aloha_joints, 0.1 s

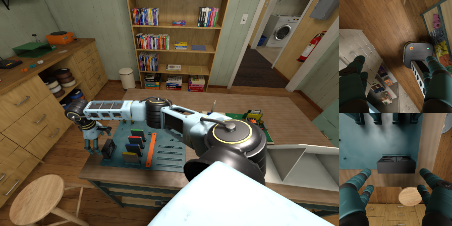R joints 66 22 -68 61 -116 90 94, 588 -162 107, 0 -2 -100, -51 86 -1, 92, tips 19 -54 131, 19 54 131, -19 54 131, -19 -54 131. L joints 99 105 -96 140 -90 93 -55, 303 359 229, 0 0 -100, 0 -100 0, 112, tips 19 66 131, 19 -66 131, -19 -66 131, -19 66 131. Torso joints 757. Base. Head -55 44. Camera 109 -63 660, 41 -59 -70, -82 -58 1
[1.721, 1.825, -1.676, 2.442, -1.570, 1.621, -0.952, 1.00, 0.019, 0.066, 0.131, 0.019, -0.066, 0.131, -0.019, -0.066, 0.131, -0.019, 0.066, 0.131, 1.150, 0.380, -1.185, 1.060, -2.031, 1.562, 1.643, 0.82, 0.019, -0.054, 0.131, 0.019, 0.054, 0.131, -0.019, 0.054, 0.131, -0.019, -0.054, 0.131, 0.757, 0.000, 0.000, 0.000, -0.958, 0.769]

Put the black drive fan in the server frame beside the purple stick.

[1.718, 1.818, -1.680, 2.427, -1.572, 1.616, -0.960, 1.00, 0.019, 0.066, 0.131, 0.019, -0.066, 0.131, -0.019, -0.066, 0.131, -0.019, 0.066, 0.131, 1.154, 0.363, -1.187, 1.033, -2.033, 1.560, 1.634, 0.82, 0.019, -0.054, 0.131, 0.019, 0.054, 0.131, -0.019, 0.054, 0.132, -0.019, -0.054, 0.132, 0.757, -0.002, -0.001, 0.002, -0.958, 0.769]
